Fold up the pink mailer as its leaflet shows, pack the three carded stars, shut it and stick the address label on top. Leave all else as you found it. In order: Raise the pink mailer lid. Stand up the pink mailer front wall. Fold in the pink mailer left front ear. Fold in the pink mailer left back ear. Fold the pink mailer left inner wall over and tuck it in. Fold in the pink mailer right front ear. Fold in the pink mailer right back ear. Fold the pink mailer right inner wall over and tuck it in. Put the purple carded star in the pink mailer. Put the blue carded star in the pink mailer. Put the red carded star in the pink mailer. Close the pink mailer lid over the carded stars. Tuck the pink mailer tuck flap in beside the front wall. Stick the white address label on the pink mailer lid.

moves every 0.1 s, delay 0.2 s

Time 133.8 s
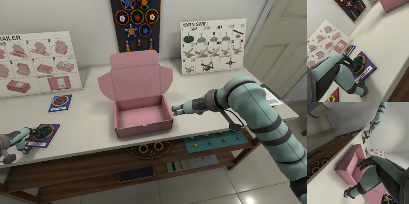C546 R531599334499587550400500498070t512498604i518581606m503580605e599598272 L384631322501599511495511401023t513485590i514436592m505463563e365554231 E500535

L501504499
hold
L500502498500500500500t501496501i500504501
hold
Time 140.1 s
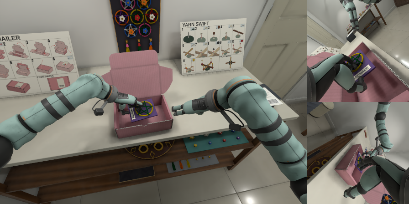C546 R531599334499587550400500498070t512498604i518581606m503580605e598598272 L479619348512599503405512471015t514478591i514439591m505462553e404581287 E500535

L499526499
L500518499
L500511499t502490496i501509497
L500505499t500497499i500503499
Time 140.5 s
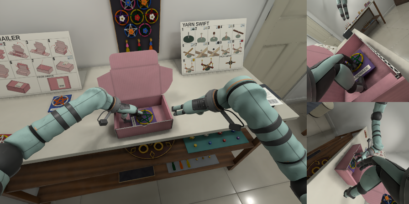C546 R531599334499587550400500498070t512498604i518581606m503580605e598598272 L479631348512599503405512471015t514478591i514439591m505462553e407588285 E500535

Lt500501500i500499500
Lt499502500
Lt499502500i500499500
Lt500503501i500498500
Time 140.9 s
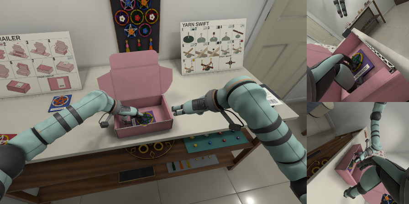C546 R531599334499587550400500498070t512498604i518581606m503580605e598598272 L479633349511599503405512471016t514479590i514438591m505462553e407588285 E500535

Lt500504500i500496500
Lt500504501i500495500
Lt500504501
hold
L499497499i500501500
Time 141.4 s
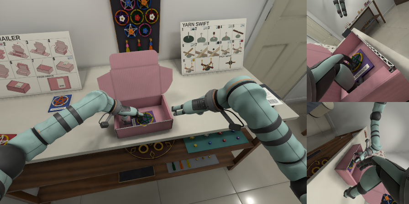C546 R531599334499587550400500498070t512498604i518581606m503580605e598598272 L479633348512599503405512471022t514482590i514434591m505462553e407588284 E500535

L499487499t500503500i500502500
L500474498
L500461497m500501504
L500452495t499501500i499500501m500500505
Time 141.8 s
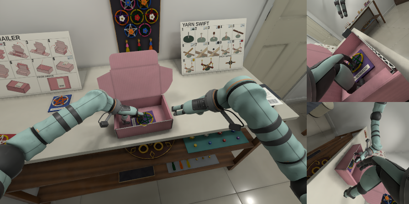C546 R531599334499587550400500498070t512498604i518581606m503580605e598598272 L479631348511599503405512471024t514485591i514433591m505462553e407587285 E500535

L499449494m500500505
L499452494m500500505
L499470496t500501500m500500504
Lm500501504
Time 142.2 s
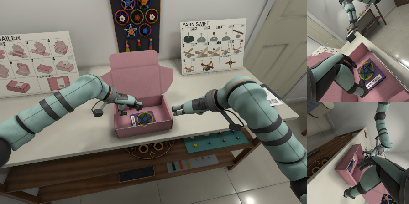C546 R531599334499587550400500498070t512498604i518581606m503580605e598598272 L479609347511599503405512471025t513486591i513434592m505463558e401575288 E500535

L500498500
hold
hold
hold
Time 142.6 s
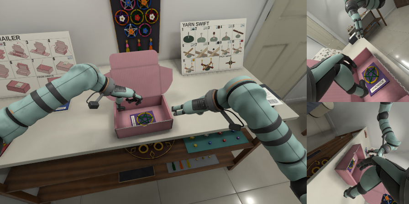C546 R531599334499587550400500498070t512498604i518581606m503580605e598598272 L479605346512599503405512471025t513487591i513434592m505464562e401574288 E500535

L500498498
L501498498
hold
hold
hold
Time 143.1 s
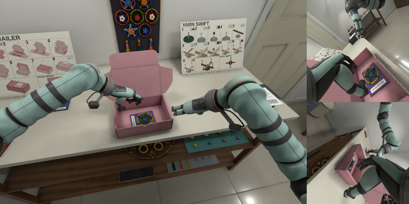C546 R531599334499587550400500498070t512498604i518581606m503580605e598598272 L479604346512599503405512471025t513487591i513434592m505464562e401574288 E500535

L483503498500493500500t500499499i500502499
L466507498500485500500t500495499i501506499m500500499
L460507497500483500500t500498500i500502500m499500500
L460507497500483500500t500494499i501506499m500500498
L461508498500483500500t500501500i500499500m500500501
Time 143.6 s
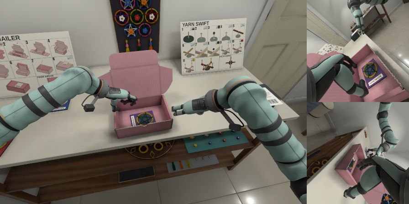C546 R530599334499587550400500498070t512498604i518581606m503580605e598598272 L471606346511599504409512460023t513486590i513436591m505464562e395574283 E500535

L462508499500483500500
L462507501500483501500
L461507502500483501500
L461507504500482500500
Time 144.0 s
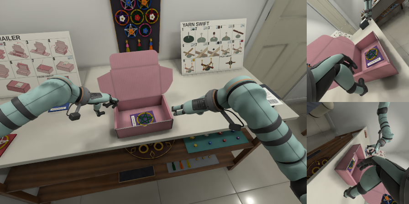C546 R531599334499587550400500498070t512498604i518581606m503580605e599598272 L454610346510599507422512438020t513483590i514438591m505464562e384573273 E500535

L462507506500482500500
L462506509500483501500
L462506511500483501500
L463506513500483501500
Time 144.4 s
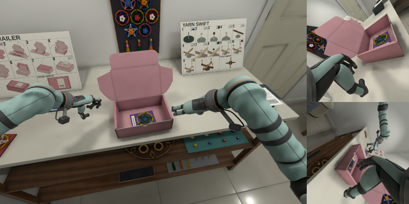C546 R531599334499587550400500498070t512498604i518581606m503580605e599598272 L435615349507599509445512418022t513485590i514437591m505464562e377571264 E500535

L463506514501483501500
L463506515501483501500
L463506515500482501500
L463506515500482500500
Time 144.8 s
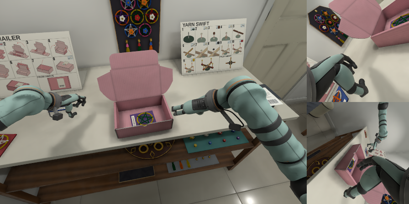C546 R531599334499587550400500498070t512498604i518581606m503580605e599598272 L417618355504599511468512406022t513485590i514437591m505464563e376571262 E500535

L463506515500483500500
L463506514500483501500
L463505514501482501500
L463505514501482501500
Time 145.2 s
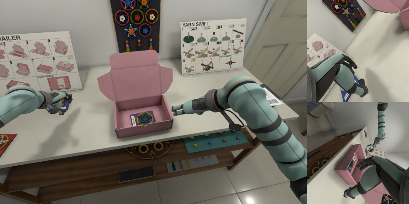C546 R531599334499587550400500498070t512498604i518581606m503580605e599598272 L400621362502599511494511401022t513485590i514437591m505464563e378573264 E500535

L466505513500484501500
L480503508500491501500
hold
L501498499500499501500
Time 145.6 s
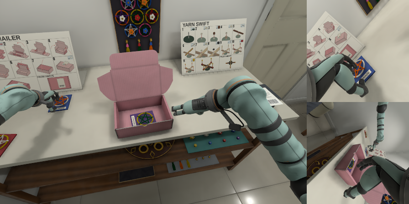C546 R531599334499587550400500498070t512498604i518581606m503580605e599598272 L385624368499599511518511402022t513485590i514437591m505464563e381574267 E500535

hold
hold
hold
hold
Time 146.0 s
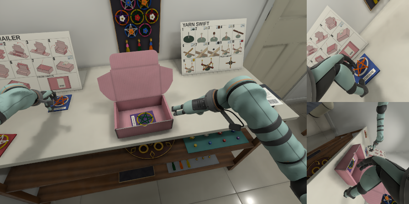C546 R531599334499587550400500498070t512498604i518581606m503580605e599598272 L384625369498599511519511403022t513485590i514437591m505464563e381574268 E500535

hold
L501497500
hold
L501498499
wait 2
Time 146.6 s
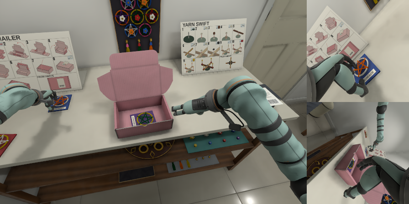C546 R531599334499587550400500498070t512498604i518581606m503580605e599598272 L384624369498599511519511402022t513485590i514437591m505464563e381574268 E500535

L500506500501500500500
L500514500
L500518500501501500500
L500517501
L500513500
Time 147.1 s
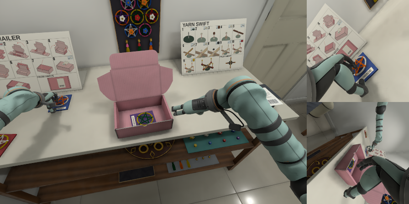C546 R531599334499587550400500498070t512498604i518581606m503580605e599598272 L384629369498599512519512403022t513485590i514437591m505464563e382576268 E500535

L501509499
L501504499i500499501
L500504499t500498501i500502501
Lt501496501i500504501
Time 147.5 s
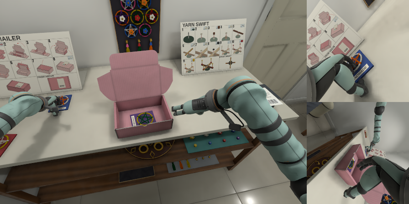C546 R531599334499586550400500498070t512498604i518581606m503580605e598598273 L384634370498599512518513403022t513484590i514436590m505464563e384579269 E500535

hold
Li500500501
Lt501497501i500499501
hold
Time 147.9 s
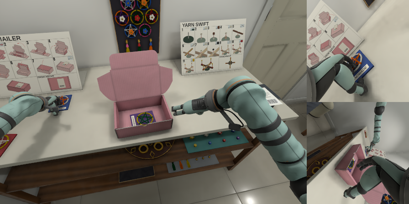C546 R531599334499587550400500498070t512498604i518581606m503580605e598598273 L384634370498599513518513403019t513482590i514438591m505464563e384579270 E500535

hold
Lt501498501
Lt501498501
hold
Lt501498500
hold
Lt500501500
Lt500497499i500505499m500500499
Lt501492498i501510498m500500497
Lt501488496i502513496
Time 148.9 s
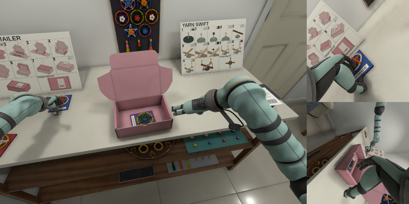C546 R531599334499587550400500498070t512498604i518581606m503580605e598598273 L384634370498599513518513403017t514480590i514437590m505464562e384580270 E500535

Li502512497m500500497
Lt502487496m500500497
hold
Lm500500497
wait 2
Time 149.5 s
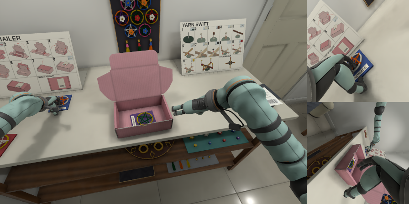C546 R531599334499586550400500498070t512498604i518581606m503580605e598598273 L384634370498599512518513403015t514479590i514439590m505463557e384580270 E500535

L500498499m500500498
L500493499
L501485499
L501477498t501487495m500499498
L503471496
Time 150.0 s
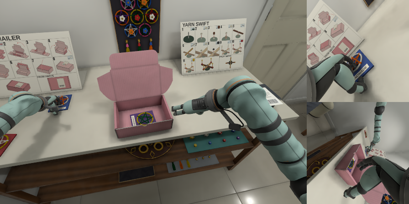C546 R531599334499587550400500498070t512498604i518581606m503580605e599598272 L384633370498599512518512402015t514479590i514440590m505463555e383578268 E500535

L507468494500502500500
L517474486500508500500
L527482477500514500500
L532486472500517500500
